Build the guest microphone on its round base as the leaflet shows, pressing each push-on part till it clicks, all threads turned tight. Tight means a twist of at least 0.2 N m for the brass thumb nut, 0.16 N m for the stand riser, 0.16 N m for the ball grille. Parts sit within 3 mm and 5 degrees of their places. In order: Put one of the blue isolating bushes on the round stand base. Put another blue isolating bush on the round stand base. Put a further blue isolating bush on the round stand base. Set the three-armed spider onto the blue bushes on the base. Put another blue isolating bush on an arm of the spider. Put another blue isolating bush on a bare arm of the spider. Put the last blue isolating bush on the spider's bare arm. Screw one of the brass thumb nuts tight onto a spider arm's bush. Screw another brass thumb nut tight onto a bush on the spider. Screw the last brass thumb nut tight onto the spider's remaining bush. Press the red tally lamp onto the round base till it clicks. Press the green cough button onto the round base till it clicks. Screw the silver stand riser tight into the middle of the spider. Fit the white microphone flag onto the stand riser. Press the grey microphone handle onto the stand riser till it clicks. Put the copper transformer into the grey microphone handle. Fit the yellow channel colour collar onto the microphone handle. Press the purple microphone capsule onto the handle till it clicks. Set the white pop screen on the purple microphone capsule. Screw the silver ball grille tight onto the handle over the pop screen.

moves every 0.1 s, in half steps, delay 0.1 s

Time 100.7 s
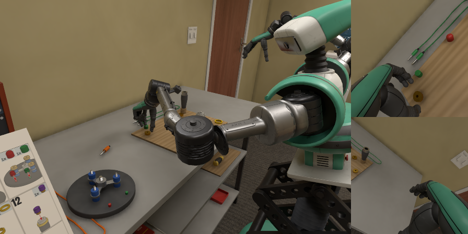C523 R608550566499600500418500557096t515488623i521606624m504606625r487607622l472604602e705532532 L479613479500600499563499423048t515485625i524422626m506422626r491460566l479461560e520572380

L502526498m500505500
L502534500t500495500i500506500m500506500
L500530500t500496500i500506500m500506500
L500520500t500495500i500506500m500506500
Lt500495500i500506500m500506500
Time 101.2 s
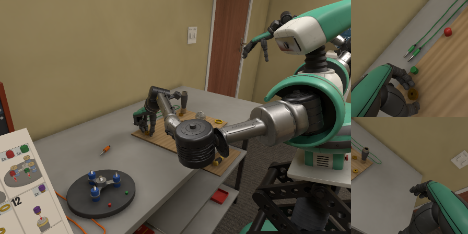C523 R608550566499600500418500557096t515488623i521606624m504606625r487607622l472604602e705532532 L479620479500600499563499423032t515478625i524432626m506431626r491460566l479461560e520574380

Lt500495500i500506500m500506500
Lt500495500i500506500m500506500
Lt500495500i500506500m500506500
Lt500499500i500502500m500506500
Lt500495499i499503499m500502499
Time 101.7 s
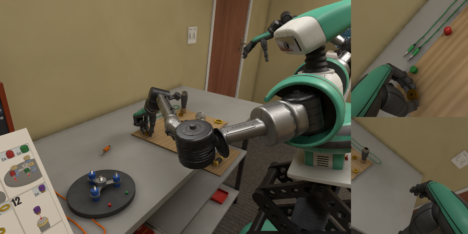C523 R608550566499600500418499557096t515488623i521606624m504606625r487607622l472604602e705532532 L479620479500600499563499423020t515474625i524439626m506439626r491460566l479461560e520575379

Lt500490497i499504498m500502498r499499498l500500498
Lt501485496i499506498m500504497r500500497l500500497
Ll501500497
Lt501488497i499507498r500500497l501499497
Lr500500497
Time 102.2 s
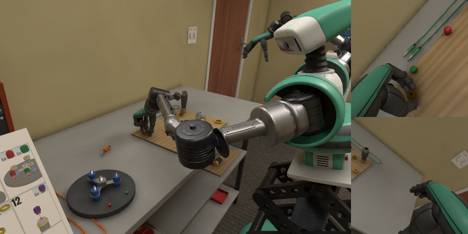C523 R608550566499600500418500557096t515488623i521606624m504606625r487607622l472604602e705532532 L479620479500600499563499423018t515472624i524439626m507439625r491460563l479461557e520575379

L502498500l500500498
L500484498r500500497l500500498
L499470490
L496464460500496500500r500499497l500499498e506478466
L491468426500494500500e518474437
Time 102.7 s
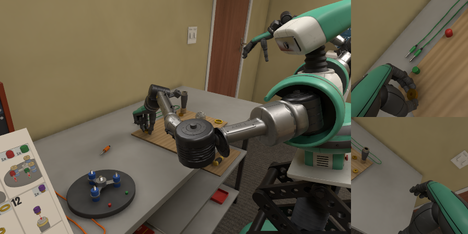C523 R608550566499600500418500557096t515488623i521606624m504606625r487607622l472604602e705532532 L479616477500600499563499423018t515472624i524439626m507439625r491460559l479460554e520574379

L488474401500492500500e529474420
L487478393500490500500t502488497r499499498l500499498
L487482393500488500500
L488482395500488498500
L486480395500488498500r500498499
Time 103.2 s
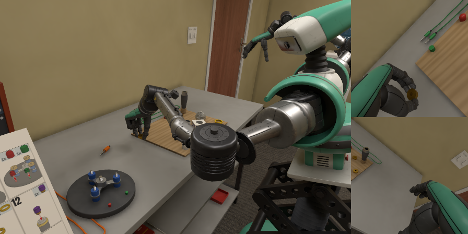C523 R608550566499600500418500557096t515488623i521606624m504606625r487607622l472604602e705532532 L476610451500600500570500429018t516472624i524439626m507439625r490459556l478459551e528567360

L485478393500488500500
L485476393498488500500
L485476393498490500500
L486476395500490498500
L486474395500492498500
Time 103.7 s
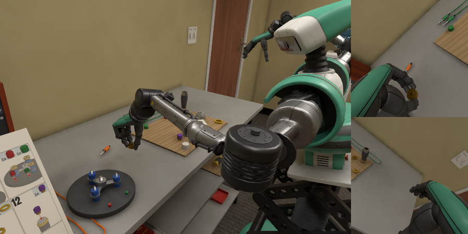C523 R608550566499600500418500557096t515488623i521606624m504606625r487607622l472604602e705532532 L472604424500600499577500436018t516472624i524439626m507439625r490457556l478459551e541559343

L486472395500494500500
L486474395e550484469
L486484403
L487494417
L491512448
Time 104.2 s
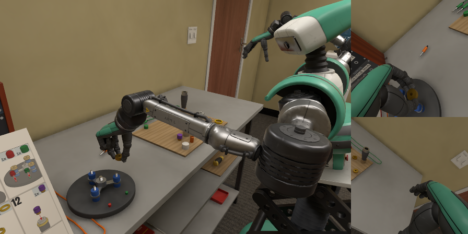C523 R608550566499600500418500557096t515488623i521606624m504606625r487607622l472604602e705532532 L468599397500600500579500439018t516472624i524439626m507439625r490457556l478459551e554554334

L497524480
L500520498
hold
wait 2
L500502500
L500506502
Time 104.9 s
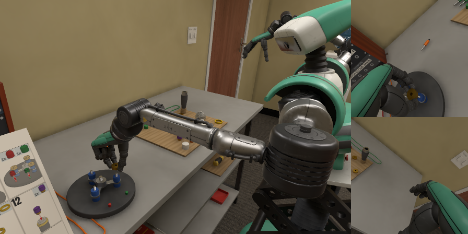C523 R608550566499600500418499557096t515488623i521606624m504606625r487607622l472604602e705532532 L467602393500600500579500439018t516472624i524439626m507439625r490457556l478459551e556553333

L500510502
L500512500
L500512498
L500510500
L500510500
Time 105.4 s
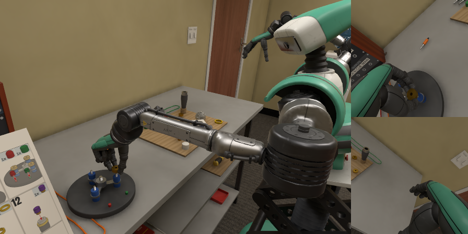C523 R608550566499600500418500557096t515488623i521606624m504606625r487607622l472604602e705532532 L467605393500600500579499439018t516472624i524439626m507439625r490457556l478459551e556553333

L500510500
L500512500
L500512500
L502508500
L500500500
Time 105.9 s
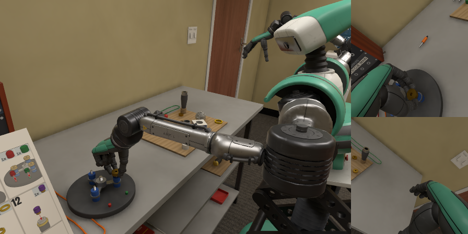C523 R608550566499600500418499557096t515488623i521606624m504606625r487607622l472604602e705532532 L467608393500600500579500439018t516472624i524439626m507439625r490457556l478459551e556553334

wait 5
Lt501489497
Lt500495499i499503499m500502499
L500502500t500501500i500499500m500499500
hold
L498500500t500501500i500498500m500498500
L480502499t500502500i500498500m500498500
L462504500t500503500i500497500m500496500
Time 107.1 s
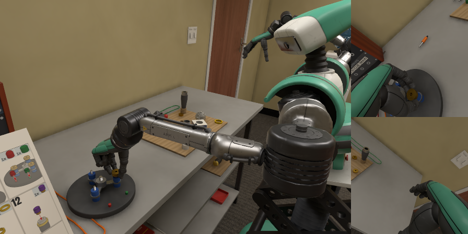C523 R608550566499600500418499557096t515488623i521606624m504606625r487607622l472604602e705532532 L467608393500600500579500439022t515474625i524437626m507438625r490457556l478459551e556553334

L458504509t500503500i500493500m500494500r500501502l501502502
L465502520t499498499r500502506l500502505
L480500531t500495499i500496500r500501505
L496500540t503492499r500501503
L516498539t506491499r500502504l500500502
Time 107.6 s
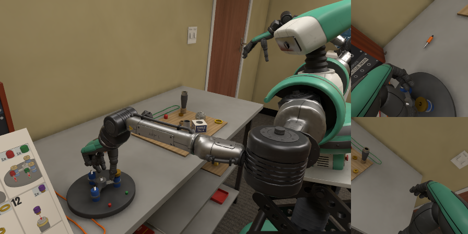C523 R608550566499600500418499557096t515488623i521606624m504606625r487607622l472604602e705532532 L459609395501600499579499439039t510485624i524430626m507431625r490459560l478461555e549556337

L532498532t510492500
L543500511t514498501l501500502
L539500484t511504502r500500502
L520500465500498500500t505506501l501500502
L500500462t500505501r500499501l500500502
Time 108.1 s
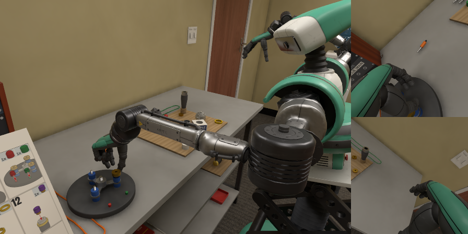C523 R609550566499600500418500557096t515488623i521606624m504606625r487607622l472604602e705532532 L465609399500600499579499439027t519472624i524430626m507431625r490461565l479461557e552554336

L480502471t497504501r500499501
L469502482t493504501
L464500496t491500500
L465502514t490494499
L478500529t492488498
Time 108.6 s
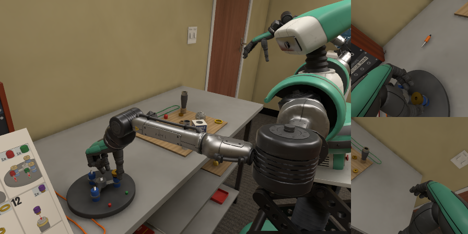C523 R609550566499600500418499557096t515488623i521606624m504606625r487607622l472604602e705532532 L462609393501600499580499440042t519488625i524430626m507431625r490460566l478461559e551555336

L494500540t497487498
L516498539t503487499
L532498532t508490500
L541500510t512497501
L539502486t511504502
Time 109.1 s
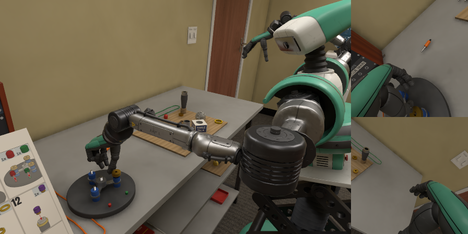C523 R608550566499600500418500557096t515488623i521606624m504606625r487607622l472604602e705532532 L461609400500600499579500439023t507468622i524430626m507431625r490460566l479461559e549556338

L522502467t508508502
L500502460t503511502
L480502467t499512502
L469502478t494510501
L464502494t490505501
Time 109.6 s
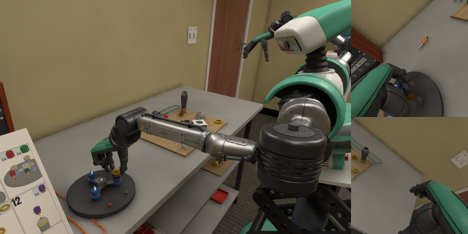C523 R609550566499600500418499557096t515488623i521606624m504606625r487607622l472604602e705532532 L465609395500600499579499439031t527477624i524430626m507431625r490460566l479461559e553553335

L465502512t488497500
L476500530t491491500
L492498539t495486499
L514498539t501485499
L532498534t508485499
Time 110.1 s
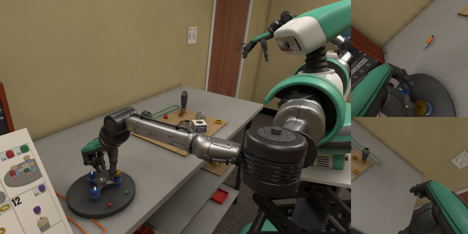C523 R608550566499600500418499557096t515488623i521606624m504606625r487607622l472604602e705532532 L459610396501600499580499439042t505487624i524430626m507431625r490460566l479461559e548556338

L541498516t515490500
L542502491t516499502
L524504468t513508503
L506504462t507511503e519498489
L496504470t502513503
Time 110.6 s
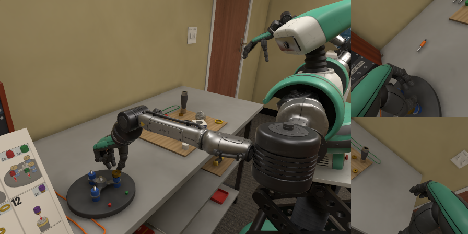C523 R609550567499600500418500557096t515488623i521606624m504606625r487607622l472604602e705532532 L466609398500600499579500439020t519465622i524430626m507431625r490460566l479461559e553553335

L495502484t496513502
Lt494510501
Lt492506500
Lt491503500
L498500500t493499500
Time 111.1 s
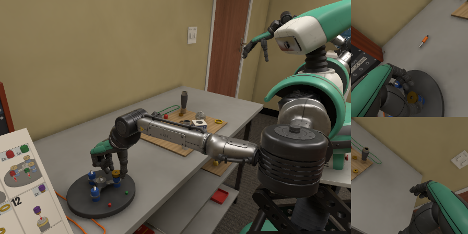C523 R608550566499600500418500557096t515488623i521606624m504606625r487607622l472604602e705532532 L465609394500600499580499439036t521482625i524430626m507431625r490460566l479461559e554554334

L486500495t497496500
L473498492t500494500
L468498502t500492499
L469500516t499490499
L480500531t501489499
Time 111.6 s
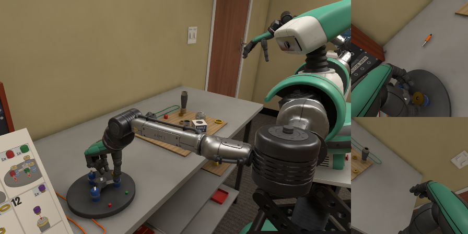C523 R609550566499600500418499557096t515488623i521606624m504606625r487607622l472604602e705532532 L461609393501600499580499440038t514484625i524430626m507431625r490460566l479461559e551555336

L496498540t503489499
L518498539t505492499
L534500530t507496500
L538500504t507501501
L535500482t503504501
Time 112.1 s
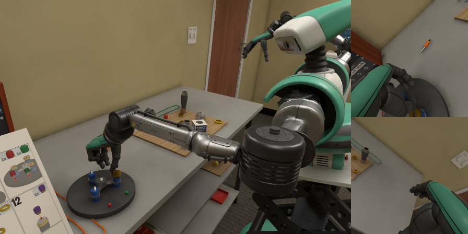C523 R608550566499600500418500557096t515488623i521606624m504606625r487607622l472604602e705532532 L461609401500600499579499439024t514469623i524430626m507431625r490460566l479461559e548556338

L518500467t499505501
L498500464t497506501
L480500467t495507501
L468500476t490506500
L461502492t488502500
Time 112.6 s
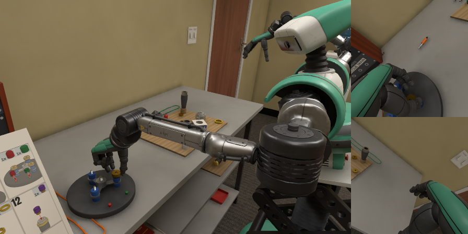C523 R609550566499600500418499557096t515488623i521606624m504606625r487607622l472604602e706532532 L465609395501600500579499439031t525477625i524430626m507431625r490460566l479461559e553554335

L461502512t487494498
L476500530t493490498
L494498538t498489498
L516498537t502491499
L530498530t506494500
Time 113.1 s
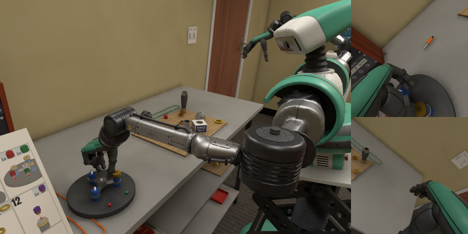C523 R608550566499600500418500557096t515488623i521606624m504606625r487607622l472604602e705532532 L458610397501600499580499439032t506478623i524430626m507431625r490460566l479461559e548556338

L525500517t508498501
L512502505t508503502
Lt506505502
Lt503504501
Lt500504501
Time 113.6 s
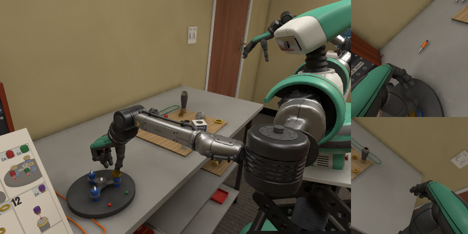C523 R609550566499600500418500557096t515488623i521606624m504606625r487607622l472604602e705532532 L463610401500600499580499439026t515472624i524430626m507431625r490460566l479461559e549556337

L504498498
L508498494
L507498490
L507500488
L507500488t498504500
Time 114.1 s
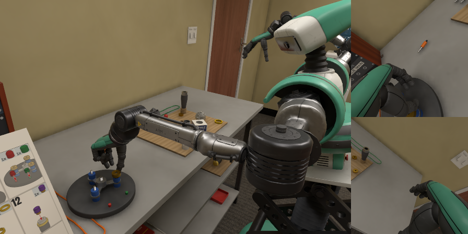C523 R608550566499600500418500557096t515488623i521606624m504606625r487607622l472604602e705532532 L464609401500600499579499439027t517473624i524430626m507431625r490460566l479461559e550555337

L509500487t497506500
L507500486t495507500
L503500484
L499500484t494506501
L495500482t493506501
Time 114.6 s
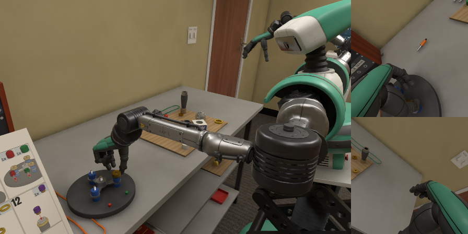C523 R608550566499600500418500557096t515488623i521606624m504606625r487607622l472604602e705532532 L465609398500600500579499439029t518474624i524430626m507431625r490460566l479461559e552554335

L495500480t492505500
L500500500500500500500t490503500
Lt489500499
L498500506t491497499
Lt494495499
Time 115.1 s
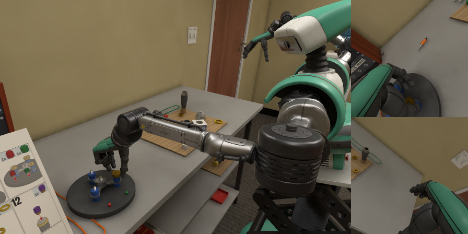C523 R608550566499600500418499557096t515488623i521606624m504606625r487607622l472604602e705532532 L466609398501600500580499440037t514482625i524430626m507431625r490460566l479461559e553554335

Lt495493499
Lt496492499
Lt496494499i499497500m500497500
L502496498
L508490500t497493498
L506482500
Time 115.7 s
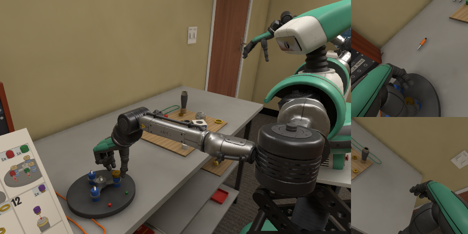C523 R609550566499600500418499557096t515488623i521606624m504606625r487607622l472604602e705532532 L466609398501600499580499440038t513481625i524428626m507429625r490460566l479461559e553554335

L500476498500498500500t499495499
L496476494500490500500t500496499
L495482490500482500500t501499500
L499488484500480500500t503503501
L503492480500482500500t503504501
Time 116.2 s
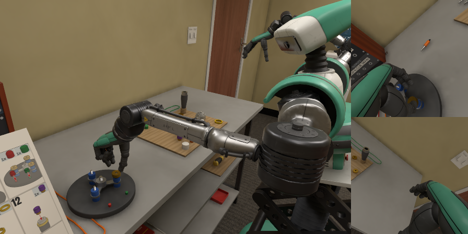C523 R608550566499600500418500557096t515488623i521606624m504606625r487607622l472604602e705532532 L466605397501600500584499445032t511475623i523427626m507428625r490460566l479461559e555553334

L505494482500486500500t503503501
L503496488500492500500
L502498494
hold
hold
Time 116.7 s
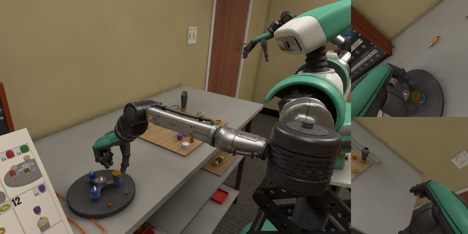C523 R608550566499600500418500557096t515488623i521606624m504606625r487607622l472604602e705532532 L467603393500600500589499454036t515478624i523427626m507428625r490460566l479461559e557551333

hold
L498512500t500495500i500506500m500505500
L496524500
L498528500t500495500i500507500m500505500
L500524498t500495500i500507500m500505500
L502516500t500498500i500507500m500505500
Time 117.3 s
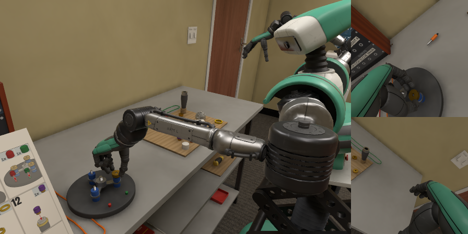C523 R608550566499600500418500557096t515488623i521606624m504606625r487607622l472604602e705532532 L467608393501600500589499454025t515474625i523434626m507433625r490460566l479461559e557551333

Lt500501500i500507500m500505500
Li500502499m500505500
L500500500m500505500
Lt500497500i500504499m500501500
Lt501485496i499510497m499505497r500500498l500500499
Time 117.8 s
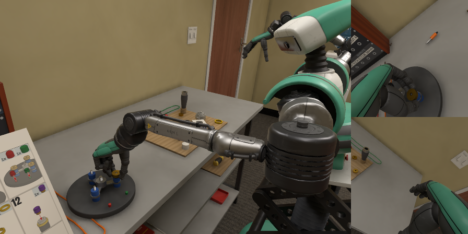C523 R608550566499600500418500557096t515488623i521606624m504606625r487607622l472604602e705532532 L467609393500600500589499454021t515475625i524438626m507440626r490460566l479461559e556551333

Lt503473491i498516495m499511494r500500497l501500497
L500500500500502500500t504466486i496520492m499515492
L500498500500518500500r500500497
L500498502500536500500i496521492m499514493r500500497l501500498
L500498502500546502500l500500498
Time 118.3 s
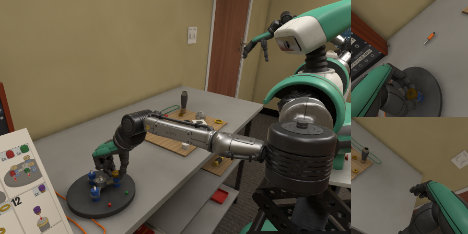C523 R608550566499600500418500557096t515488623i521606624m504606625r487607622l472604602e705532532 L467609393501600500585499447016t515471624i522439626m506441624r490460563l479461556e556552334

L500498500500550502500r500500497l500500498
L502498500500550500500r500500497l500500498
L502498500500548500500
L500498500500548500500i496521491r500499498l500499498
L500498500500548500500
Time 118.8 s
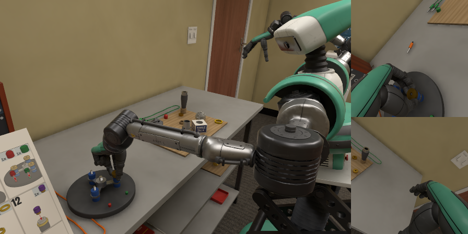C523 R608550566499600500418500557096t515488623i521606624m504606625r487607622l472604602e705532532 L467609393500600500554500416016t515471624i524439626m506441624r491460559l479461553e553554335

L500498500500550500500
L500498500498550502500t502468487i495521491m500512494r499499498l500499499
L502498502498548502500
L502498500500548500500
L502500500500548500500t499468487r500498499l500499499
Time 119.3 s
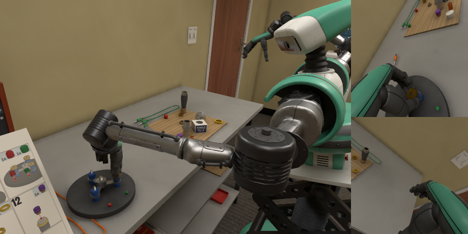C523 R608550566499600500418500557096t515488623i521606624m504606625r487607622l472604602e705532532 L467609393500600500514500401015t518471624i523439626m506442624r490459556l478459552e545558340

L502500500500548500500
L502498500498548500500
L502498500498550500500t497468487i497522491m500511495
L502498498500550500500
L502500498500548500500
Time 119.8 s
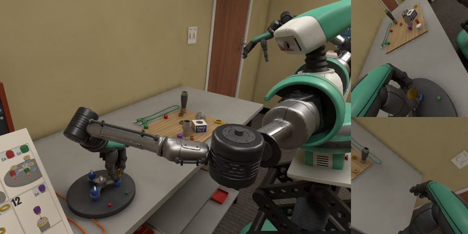C523 R608550566499600500418500557096t515488623i521606624m504606625r487607622l472604602e705532532 L467609393500600500470500405015t519471624i524439626m506442624r490457556l478458551e536562348

L502500498498548500500e468502540
L502498498498546500500t496468487m499511495
L502498498500536500500
L502500498500524500500
L502500498500518500500t494469487
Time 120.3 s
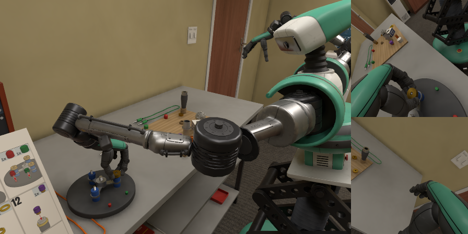C523 R608550566499600500418500557096t515488623i521606624m504606625r487607622l472604602e705532532 L467609393500600500438500422015t519470624i524439626m505442625r490457556l478458551e529563358

L502498498498518500500
L502500498498518500500
L502500498500516500500
L500498500500494500500
Lt493469487i496523490
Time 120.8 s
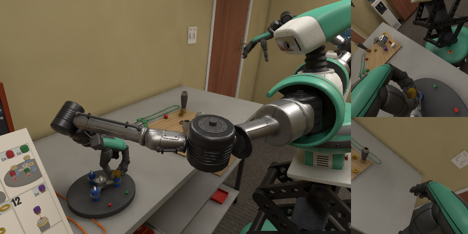C523 R608550566499600500418500557096t515488623i521606624m504606625r487607622l472604602e705532532 L467609393500600500428500431014t519470624i524439626m505442625r490457556l478458551e526564362

hold
hold
Lt493469486i490517492
hold
Lt496482494i494510496m500507497
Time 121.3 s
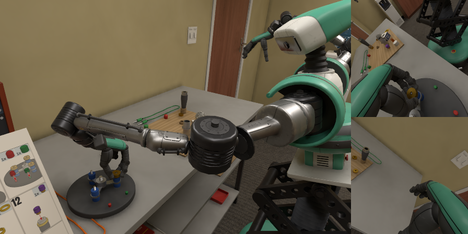C523 R608550566499600500418500557096t515488623i521606624m504606625r487607622l472604602e705532532 L467609393500600500432500426013t516470624i527442626m505441625r490457556l478458551e527564360

L500500502t501499500i504505499m500502500
Lt502501500i505502499m501501499
Lt501502500i503500499m501499500
Lt499501499i501499499m500498499
L500498498t499502499i501498499m500497500
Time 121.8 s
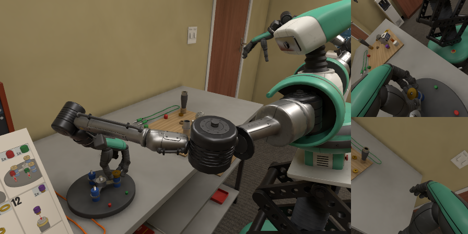C523 R608550566499600500418500557096t515488623i521606624m504606625r487607622l472604602e705532532 L467609393500600500432500427017t518473624i531441625m505440625r490457556l478458551e527564361

L500490498t498506500i499489500m500490500r500502504l500502504
L500474500t498511500i498485500m501483500r500501504l500501503
L507464514500498500500t498512501i496484501m501482500r500502507l501502506
L523460541500494500500t499506500i495490500m501490500r500500504l500500503
L536468568500488500500m500498500r500500504l500500503
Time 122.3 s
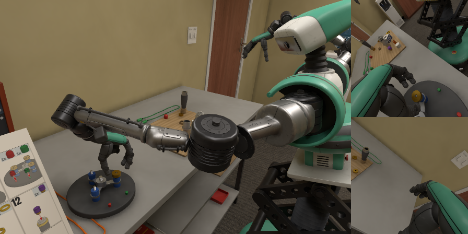C523 R608550566499600500418500557096t515488623i521606624m504606625r487607622l472604602e705532532 L468604395500600500432500426046t516484624i528425625m506422625r490459561l478460555e527563360

L543480586500484500500i497498500r500500502l500500502
L548490595500484500500r500500502
L550494599502482500500
L550494599502480500500r500501501l501500501
L548496599502478500500r500501501e504496496
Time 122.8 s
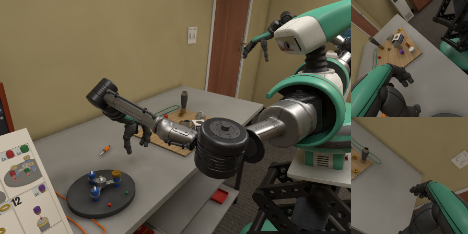C523 R608550566499600500418500557096t515488623i521606624m504606625r487607622l472604602e705532532 L480600418499600499444499417048t515484624i524422625m506422625r490459565l478460558e530562355

L548496601502478500500r500501501l500501501e496494504
L550496601502478498500l500501501
L550498599502478498500
L548496599502476500500
L548494599502476500500
